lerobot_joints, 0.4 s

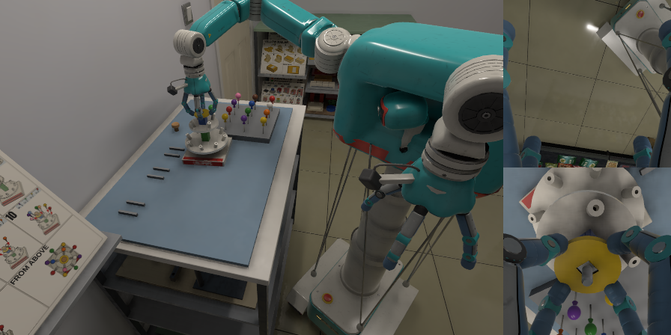R joints 64 112 -74 107 -74 75 -37, 330 -558 1030, 0 1 -100, -69 -72 0, 45, tips 0 -29 122, 29 0 122, 0 29 122, -29 0 122. L joints 98 49 -70 100 -74 96 -16, 429 129 1125, 0 0 -100, 0 -100 0, 126, tips 0 73 123, 73 0 123, 0 -73 123, -73 0 123. Torso joints 480. Base. Camera 771 155 1473, -52 -57 -64, -72 70 -4
{"right_j1.pos": 63.7, "right_j2.pos": 112.2, "right_j3.pos": -73.9, "right_j4.pos": 107.4, "right_j5.pos": -73.5, "right_j6.pos": 75.4, "right_j7.pos": -37.3, "right_grip.pos": 35, "right_thumb_x.pos": 0.0, "right_thumb_y.pos": -28.6, "right_thumb_z.pos": 122.3, "right_index_x.pos": 29.2, "right_index_y.pos": 0.0, "right_index_z.pos": 122.2, "right_middle_x.pos": 0.0, "right_middle_y.pos": 29.5, "right_middle_z.pos": 122.4, "right_ring_x.pos": -28.9, "right_ring_y.pos": 0.0, "right_ring_z.pos": 122.2, "left_j1.pos": 97.5, "left_j2.pos": 48.6, "left_j3.pos": -69.5, "left_j4.pos": 100.5, "left_j5.pos": -74.2, "left_j6.pos": 95.9, "left_j7.pos": -16.2, "left_grip.pos": 100, "left_thumb_x.pos": 0.0, "left_thumb_y.pos": 72.7, "left_thumb_z.pos": 123.1, "left_index_x.pos": 72.8, "left_index_y.pos": 0.0, "left_index_z.pos": 123.1, "left_middle_x.pos": 0.0, "left_middle_y.pos": -72.8, "left_middle_z.pos": 123.1, "left_ring_x.pos": -72.8, "left_ring_y.pos": 0.0, "left_ring_z.pos": 123.1, "t1.pos": 480.3, "forward.pos": 0.0, "left.pos": 0.0, "turn_left.pos": 0.0}

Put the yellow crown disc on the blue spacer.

{"right_j1.pos": 63.7, "right_j2.pos": 112.1, "right_j3.pos": -73.9, "right_j4.pos": 107.4, "right_j5.pos": -73.5, "right_j6.pos": 75.5, "right_j7.pos": -37.2, "right_grip.pos": 42, "right_thumb_x.pos": 0.0, "right_thumb_y.pos": -33.5, "right_thumb_z.pos": 122.8, "right_index_x.pos": 34.2, "right_index_y.pos": 0.0, "right_index_z.pos": 122.7, "right_middle_x.pos": 0.0, "right_middle_y.pos": 34.5, "right_middle_z.pos": 123.1, "right_ring_x.pos": -33.8, "right_ring_y.pos": 0.0, "right_ring_z.pos": 122.8, "left_j1.pos": 97.5, "left_j2.pos": 48.6, "left_j3.pos": -69.5, "left_j4.pos": 100.4, "left_j5.pos": -74.2, "left_j6.pos": 95.9, "left_j7.pos": -16.2, "left_grip.pos": 100, "left_thumb_x.pos": 0.0, "left_thumb_y.pos": 72.7, "left_thumb_z.pos": 123.1, "left_index_x.pos": 72.8, "left_index_y.pos": 0.0, "left_index_z.pos": 123.1, "left_middle_x.pos": 0.0, "left_middle_y.pos": -72.8, "left_middle_z.pos": 123.1, "left_ring_x.pos": -72.8, "left_ring_y.pos": 0.0, "left_ring_z.pos": 123.1, "t1.pos": 480.3, "forward.pos": 0.1, "left.pos": 0.0, "turn_left.pos": 0.0}
